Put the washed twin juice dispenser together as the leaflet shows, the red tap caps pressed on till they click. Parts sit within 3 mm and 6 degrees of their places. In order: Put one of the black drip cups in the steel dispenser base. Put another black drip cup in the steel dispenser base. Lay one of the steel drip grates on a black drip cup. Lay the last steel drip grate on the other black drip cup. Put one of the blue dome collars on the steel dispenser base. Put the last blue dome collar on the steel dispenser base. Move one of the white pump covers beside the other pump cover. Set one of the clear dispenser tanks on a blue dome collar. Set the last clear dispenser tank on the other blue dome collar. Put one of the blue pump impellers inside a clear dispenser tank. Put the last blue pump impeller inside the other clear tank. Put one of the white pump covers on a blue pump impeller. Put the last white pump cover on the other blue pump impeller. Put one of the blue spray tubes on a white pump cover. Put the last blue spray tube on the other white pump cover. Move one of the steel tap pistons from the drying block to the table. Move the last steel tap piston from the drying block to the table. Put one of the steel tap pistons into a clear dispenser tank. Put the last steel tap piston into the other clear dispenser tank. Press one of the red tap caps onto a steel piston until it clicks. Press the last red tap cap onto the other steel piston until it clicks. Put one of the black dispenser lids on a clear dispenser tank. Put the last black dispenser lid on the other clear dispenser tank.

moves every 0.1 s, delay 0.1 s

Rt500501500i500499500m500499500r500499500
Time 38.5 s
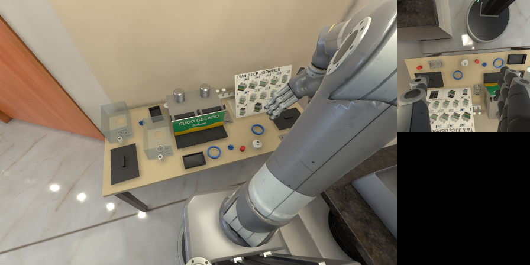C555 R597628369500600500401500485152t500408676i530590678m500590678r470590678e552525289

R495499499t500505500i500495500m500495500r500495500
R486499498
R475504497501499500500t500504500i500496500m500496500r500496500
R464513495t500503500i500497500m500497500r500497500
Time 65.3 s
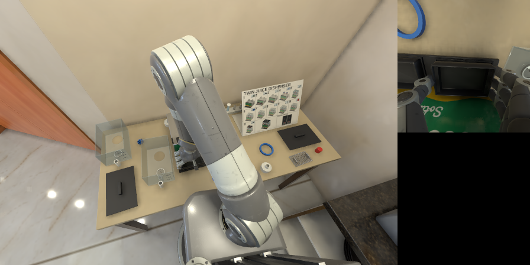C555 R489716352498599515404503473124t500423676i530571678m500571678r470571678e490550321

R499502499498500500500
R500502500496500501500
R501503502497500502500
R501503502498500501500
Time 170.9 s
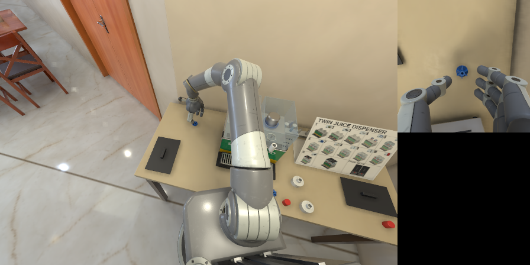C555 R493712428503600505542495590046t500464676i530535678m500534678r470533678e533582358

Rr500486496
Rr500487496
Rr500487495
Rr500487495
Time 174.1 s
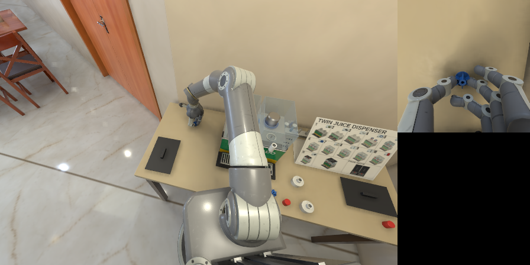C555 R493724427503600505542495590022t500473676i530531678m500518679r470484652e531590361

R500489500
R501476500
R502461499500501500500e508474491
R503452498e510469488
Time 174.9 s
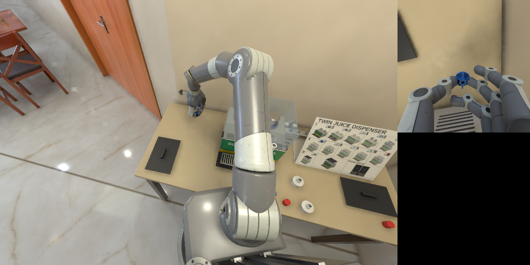C555 R497690424503600505547494588021t500474675i530531678m500518679r470484652e537566350

R515449489499505500500e512467476
R517450487499506500500e513469475
R521452485499508500500e512469472
R523454483499509500500e510470470
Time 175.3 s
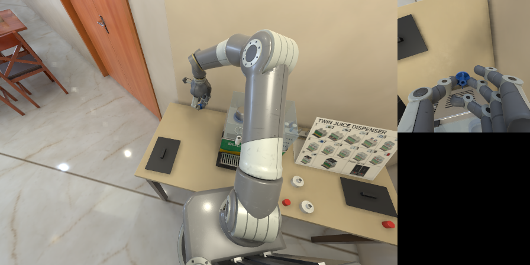C555 R505668419503600505555495583021t500474675i530531678m500518679r470484652e542551338

R526457480499509499500e509471468
R529459478499510499500
R532462477499512500500
R534466475499513500500
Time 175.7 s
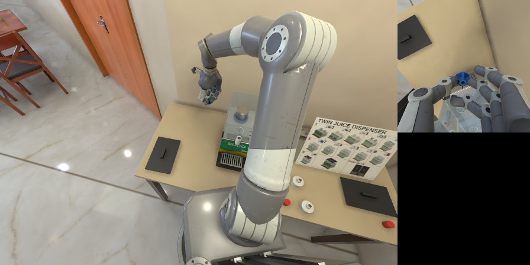C555 R517650409504600504568494574021t500474675i530531678m500518679r470484652e546538322

R537471472499514500500
R539476471499515500500
R541482470499515500500
R543489468499515500500
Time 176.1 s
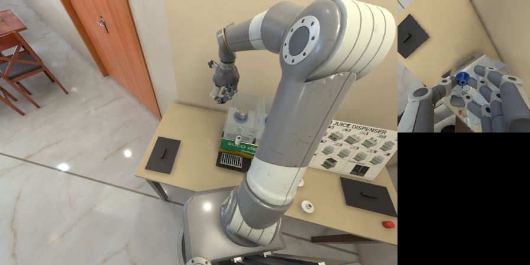C555 R534639396504600503582495557021t500474675i530531678m500518679r470484652e547529305

R543499468499516500500
R541509469499515499500
R535523474499513499500
R527533480500510500500
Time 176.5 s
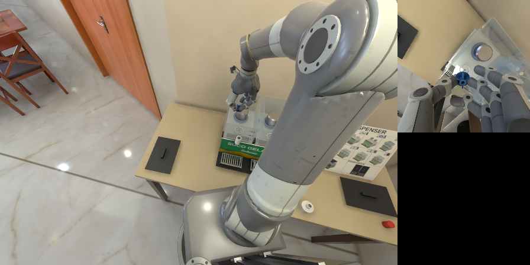C555 R552643383505600502593495537021t500474675i530531678m500518679r470484652e546526296

R516532488500506500500
R507524495
R501513499
hold
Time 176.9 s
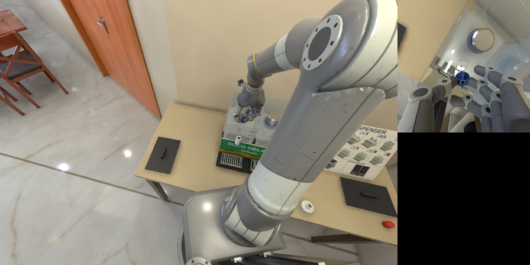C555 R556654379505600501595495532021t500474675i530531678m500518679r470484652e549527298

hold
hold
hold
R500510500e506503505
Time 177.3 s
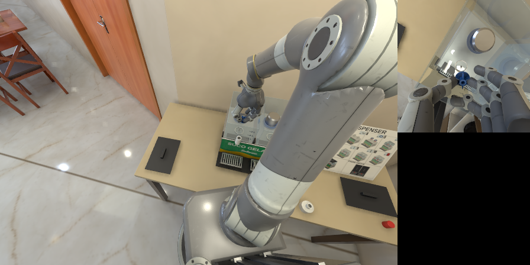C555 R556654379505600501595495532021t500474675i530531678m500518679r470484652e549527298

R499520499500500499500e509505510
R499527500
R498528500
R499526500
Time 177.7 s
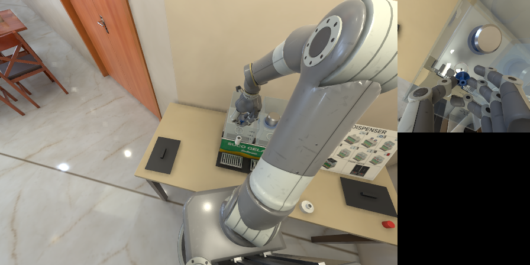C555 R556665379506600501595494532021t500474675i530531678m500518679r470484652e553530305

R500521500
R500511499
hold
R500499500
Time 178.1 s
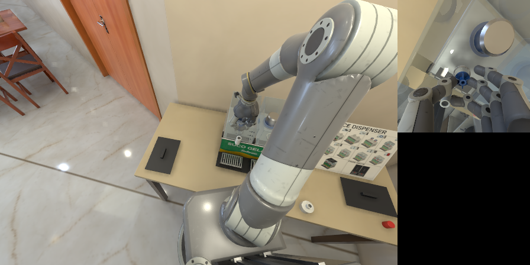C555 R556671379506600501595494532021t500474675i530531678m500518679r470484652e554532308

hold
hold
hold
R500502500
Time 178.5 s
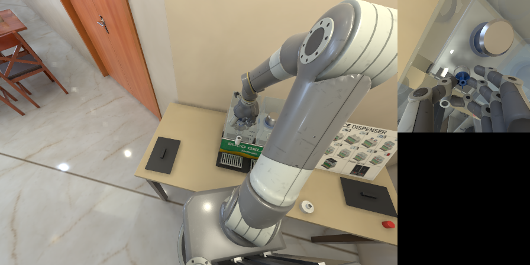C555 R556670379506600501595494532021t500474675i530531678m500518679r470484652e554532308

R500506500
R500509500500500499500
R500510500
R500510500t500502501
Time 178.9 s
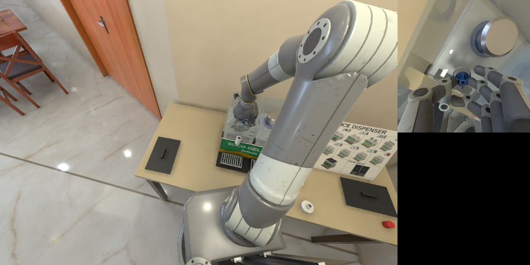C555 R556674379507600501594493532021t500474675i530531678m500518679r470484652e554533311

R500508500t500504501
R500505500t500506501
Rt500508499
Rt500510498
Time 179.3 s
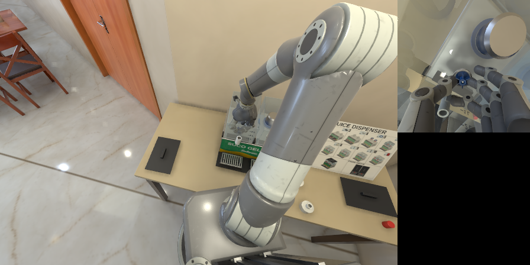C555 R556676380507600501594493532021t500474677i530531678m500519679r470484652e555534312

Rt500510496
Rt500497498m500508500
Rt500489498m500507499
Rt500488499
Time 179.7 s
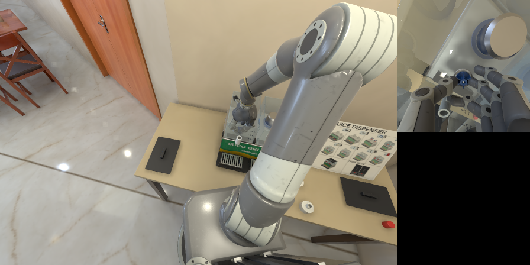C555 R556677379507600501595493532028t500472676i530531678m500524679r470484652e555534312

Rt500486500m500506500
Rt500497501m500504500
Rt500503501m500502500
Rt500506500
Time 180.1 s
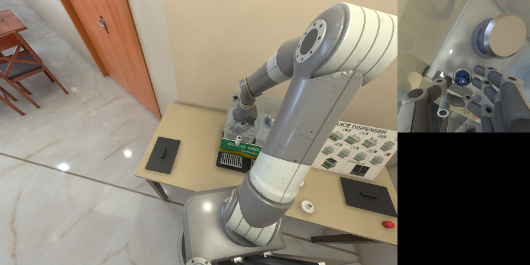C555 R556676379507600501595493532042t500464676i530531678m500529678r470484652e555534312

Rt500505500
hold
hold
Rt500501500
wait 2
R501489500
